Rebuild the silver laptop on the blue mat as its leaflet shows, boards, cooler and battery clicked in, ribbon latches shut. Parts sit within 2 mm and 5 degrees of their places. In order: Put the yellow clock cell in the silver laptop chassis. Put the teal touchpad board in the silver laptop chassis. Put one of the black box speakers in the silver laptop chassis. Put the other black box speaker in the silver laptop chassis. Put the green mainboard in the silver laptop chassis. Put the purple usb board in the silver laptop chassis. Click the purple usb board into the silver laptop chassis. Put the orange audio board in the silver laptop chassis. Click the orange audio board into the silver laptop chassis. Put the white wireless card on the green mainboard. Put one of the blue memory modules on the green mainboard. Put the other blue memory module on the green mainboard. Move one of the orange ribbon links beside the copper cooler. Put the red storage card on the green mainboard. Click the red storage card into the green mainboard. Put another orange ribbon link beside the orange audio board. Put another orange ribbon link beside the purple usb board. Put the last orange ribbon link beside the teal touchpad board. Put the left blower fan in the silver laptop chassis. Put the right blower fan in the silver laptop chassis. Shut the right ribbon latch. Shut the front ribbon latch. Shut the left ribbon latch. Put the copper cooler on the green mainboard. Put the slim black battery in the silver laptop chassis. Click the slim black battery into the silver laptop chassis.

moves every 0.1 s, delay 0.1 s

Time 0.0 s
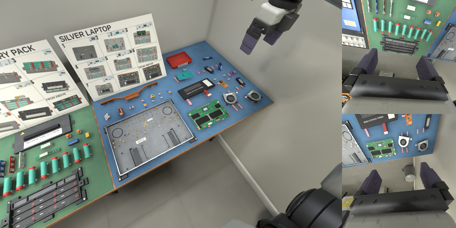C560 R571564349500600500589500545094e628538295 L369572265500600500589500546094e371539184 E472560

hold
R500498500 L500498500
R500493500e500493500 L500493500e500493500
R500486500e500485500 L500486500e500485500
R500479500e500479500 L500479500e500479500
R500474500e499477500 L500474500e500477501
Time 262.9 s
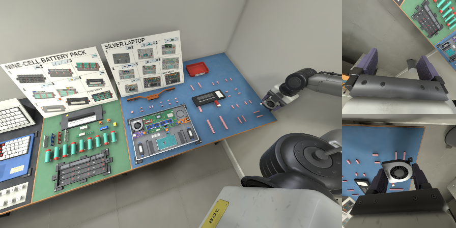C562 R630645339500600500548500413060e652556273 L366570219500600500568500573094e395539144 E452562

hold
hold
hold
R489500500500501500500 L500499500
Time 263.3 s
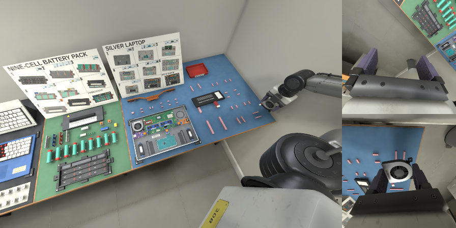C562 R630646339500600500548500413060e652557273 L366572219500600500568500573094e395539144 E452562

R476501499
R460502500500502500500
R449501499500503500500e494504523
R440501499500503500500e492508529
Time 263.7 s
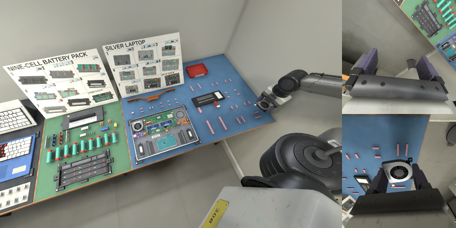C562 R621647339501600500547500412060e652557277 L366572219500600500568500573094e395539144 E452562

R436501499500503500500e489511535
R434502500500503501500e486512540
R433503500500503501500e481514545
R433505499500503500500e476516549
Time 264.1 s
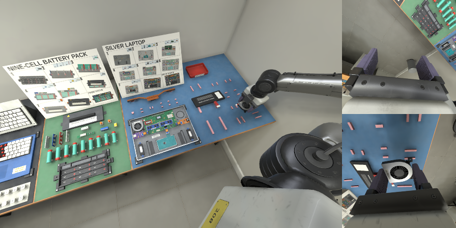C562 R596647339501600500543500410060e648561291 L366571219500600500568500573094e395539144 E452562

R434506499500504500500
R434507499500504500500
R434507499500503500500
R434508499500503501500
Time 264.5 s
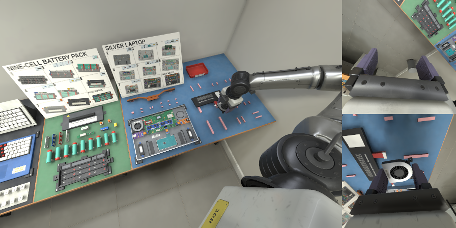C562 R569649339501600500538500408060e636566312 L366571219500600500568500573094e395539144 E452562

R434510499500503501500
R434512499500503500500
R435512500500503500500e438512540
R439511499500503500500
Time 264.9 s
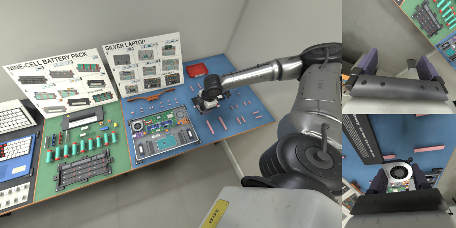C562 R541653339501600500534500406060e614572333 L366571219500600500568500573094e395539144 E452562

R446510500500503501500
R457513499
R468515499500502500500e470520508
R482515499e484521502
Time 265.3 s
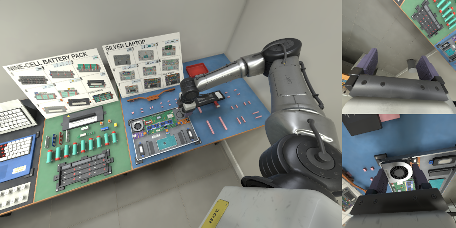C562 R519659339501600500531500405060e592577344 L366571219500600500568500573094e395539144 E452562

R493515500e494514500
R500509501e499507499
R501503501e501501500
Re501499500
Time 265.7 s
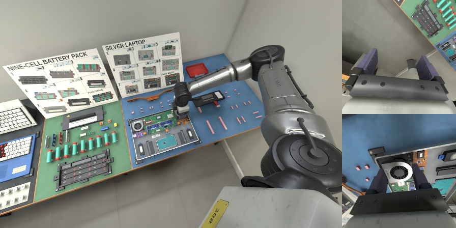C562 R514664339501600500529500404060e587583344 L366571219500600500568500573094e395539144 E452562

hold
hold
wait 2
R500501500
R500502500500500501500
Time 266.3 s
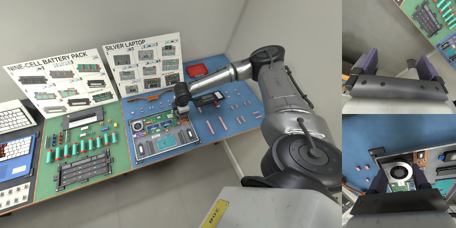C562 R514664339501600500529500404060e587583344 L366571219500600500568500573094e395539144 E452562

R500505500
R501506500
R500506500
R500505500
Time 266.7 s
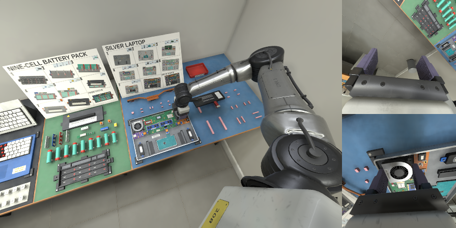C562 R514666339500600500529500404060e587584344 L366571219500600500568500573094e395539144 E452562

R500504500
R500503500
hold
hold
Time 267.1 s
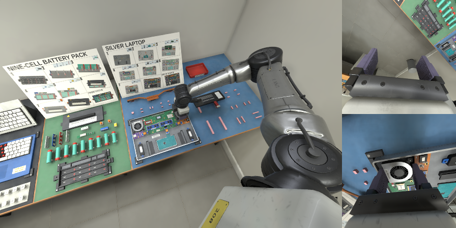C562 R514668339500600500530500404060e587585344 L366571219500600500568500573094e395539144 E452562

R500500500
hold
hold
R500500500500500500510
R500500500500500500505
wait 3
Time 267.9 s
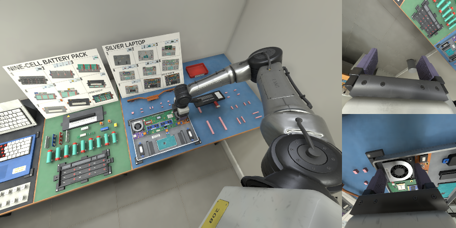C562 R514668339500600500530500404065e587585344 L366571219500600500568500573094e395539144 E452562

hold
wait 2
R499491499500497500500
R498483497500492500500
R495484493500482500500
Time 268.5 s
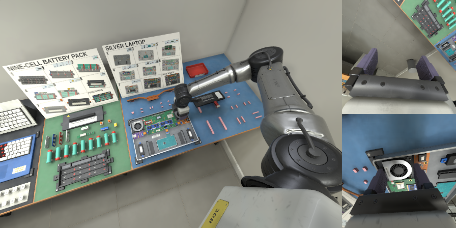C562 R514666339500600500532500405065e587584344 L366571219500600500568500573094e395539144 E452562

R493492489500473500460
R491498485500466500460
R491499484500462500460e488499503
R491499485500461500460e487499503
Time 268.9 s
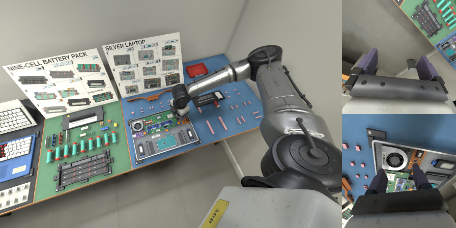C562 R511663334500600500567500425057e586583345 L366571219500600500568500573094e395539144 E452562

R490499485500460500460e486500503
R490501484500461500460e486501503
R490501484500462500466e486500503
R491501485500464500500e486499503
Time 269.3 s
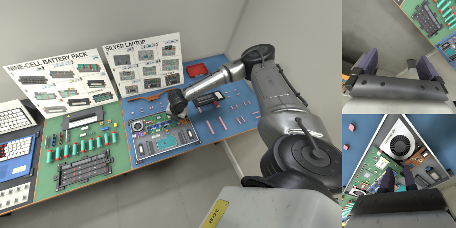C562 R507663328500600500596500472021e580583346 L366571219500600500568500573094e395539144 E452562

R492501487500467500500
R494501489500472500500
R495501491500478500500
R496501494500484500500
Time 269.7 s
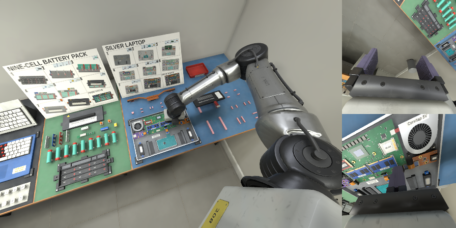C562 R504663323500600501599500517000e575583347 L366571219500600500568500573094e395539144 E452562

R497501496500489500500
hold
hold
hold
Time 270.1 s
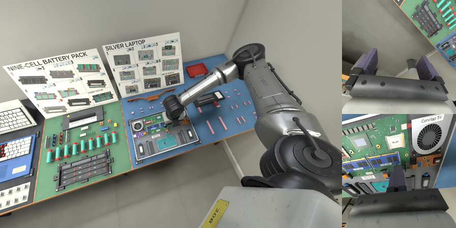C562 R503663321500600500596500530000e573584347 L366571219500600500568500573094e395539144 E452562

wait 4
R500504499499500500500
R500508499
R501508500
R502506501
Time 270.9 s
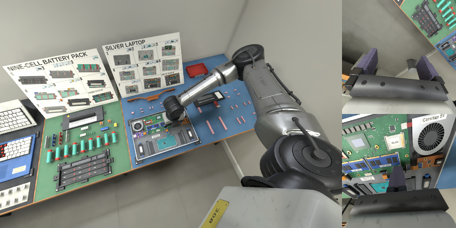C562 R503665321500600500596500529000e572584347 L366571219500600500568500573094e395539144 E452562

R504504501
R506503501
R506502502
R506502502
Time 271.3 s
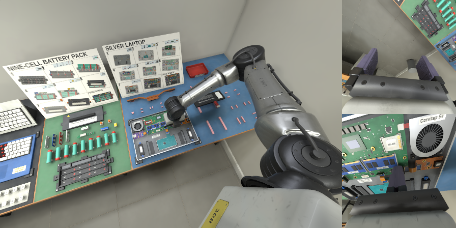C562 R504667322500600500596500529000e574585347 L366571219500600500568500573094e395539144 E452562

R505502502
R505503502
R503503501
hold
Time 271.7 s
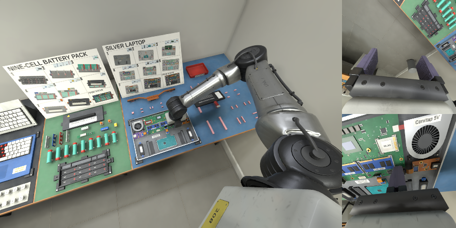C562 R506667322500600499596500529000e575585347 L366571219500600500568500573094e395539144 E452562

hold
R501501500
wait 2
R494491501
R487483502
R473484504e477492504
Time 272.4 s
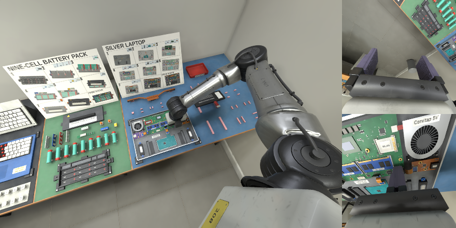C562 R506667322500600500596500529000e575585347 L366571219500600500568500573094e395539144 E452562

R465494505
R467500504
R478502502
R490501501
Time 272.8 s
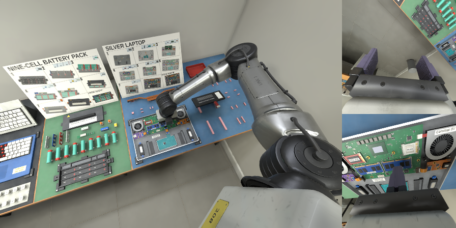C562 R494663324500600500596500529000e565584348 L366571219500600500568500573094e395539144 E452562

hold
hold
hold
R500500500
hold
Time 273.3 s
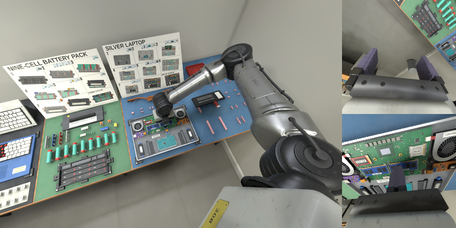C562 R491663325500600500596500529000e562584348 L366571219500600500568500573094e395539144 E452562

hold
R500504500
R500508500500499500500
R500509499
R500507498
R501504496
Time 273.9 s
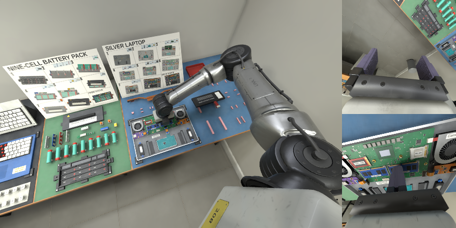C562 R491666325500600500595500530000e562585348 L366571219500600500568500573094e395539144 E452562

R502502494
R502501494
R502502494
R502503495
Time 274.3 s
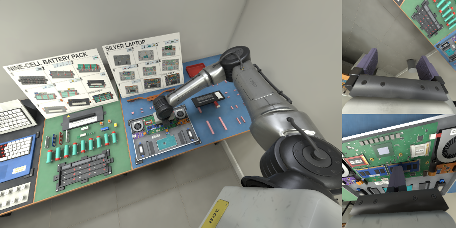C562 R491667323500600500595500530000e562586348 L366571219500600500568500573094e395539144 E452562

R502503495
R501503497
hold
R500501500
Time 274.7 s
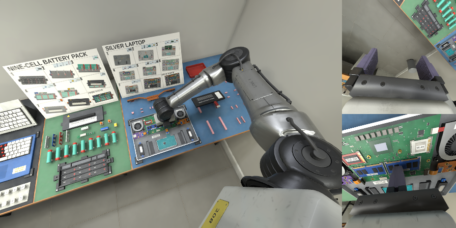C562 R492668321500600500595500530000e561587347 L366571219500600500568500573094e395539144 E452562

hold
hold
R497492499
R492484496
R478484490
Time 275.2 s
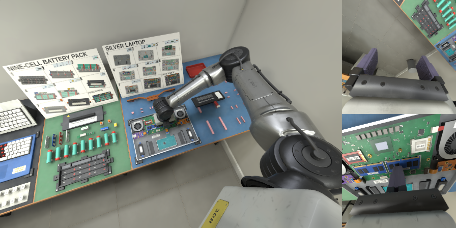C562 R491666321500600500595500530000e561587348 L366571219500600500568500573094e395539144 E452562

R467491484e464499498
R464498482
R469501485
R479502489
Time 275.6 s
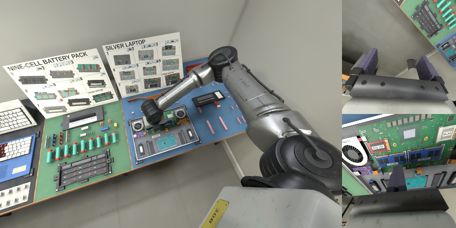C562 R479662315500600500595500530000e550586347 L366571219500600500568500573094e395539144 E452562

R486502493
R492501496
hold
hold
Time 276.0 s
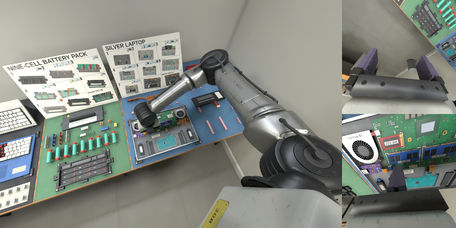C562 R473663312500600500595500530000e543588345 L366571219500600500568500573094e395539144 E452562

hold
hold
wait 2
R500504500
R500508500
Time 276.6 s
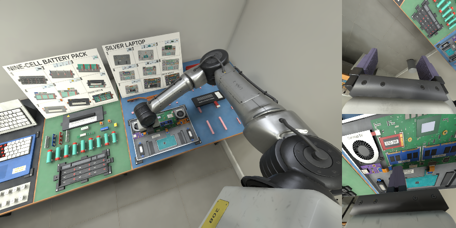C562 R474663312500600500595500530000e543588345 L366571219500600500568500573094e395539144 E452562

R499509499
R498506499
R496503499
R495502499
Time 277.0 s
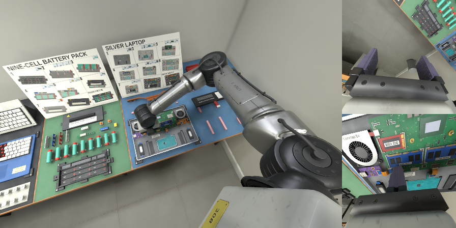C562 R473666312500600500595500530000e542590345 L366571219500600500568500573094e395539144 E452562

R494502498
R494502498
R495502498
R496503498
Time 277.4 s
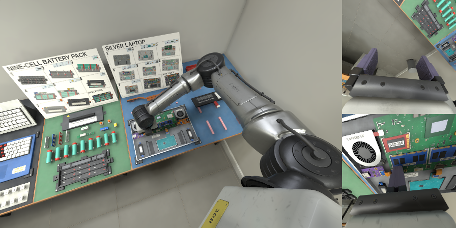C562 R471667311500600500595500530000e540590344 L366571219500600500568500573094e395539144 E452562

R497503499500501500500
hold
R500501500
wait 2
R500490500
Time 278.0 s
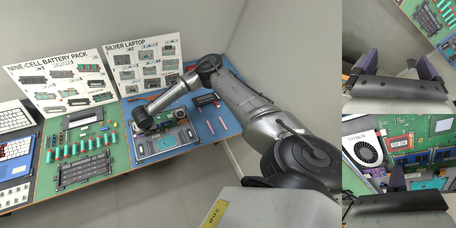C562 R470667311500600500596500529000e539591344 L366571219500600500568500573094e395539144 E452562

R500479503500497500500
R500474517500487500500e506480506
R501478532501476500515e510477507
R501485545500467500500
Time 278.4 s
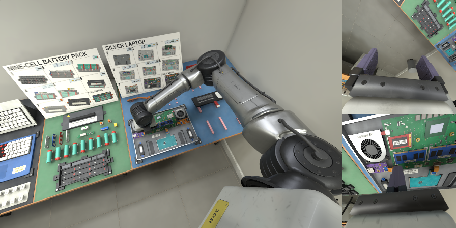C562 R470661313500600500593500536000e540587345 L366571219500600500568500573094e395539144 E452562

R501492551500462500500
R501496553500459500500
R500498554501458500500
R500500554500458500500
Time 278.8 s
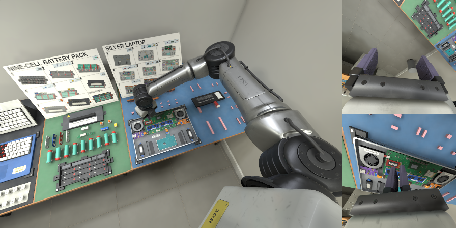C562 R471657333500600500564500577012e546581347 L366572219500600500568500573094e395539144 E452562

R501502553500459500500e501496501
R501503550500461500500
R500503546501464500500
R500504539501470500500
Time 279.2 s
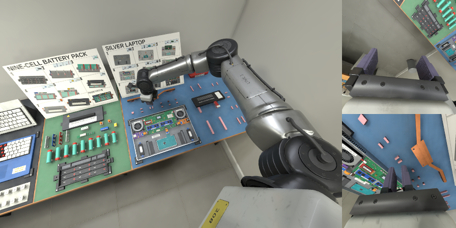C562 R471657355500600500511500599015e546580348 L366571219500600500568500573094e395539144 E452562

R501505531501476500500
R501507521500482500500
R500508514500488500500
R500506507
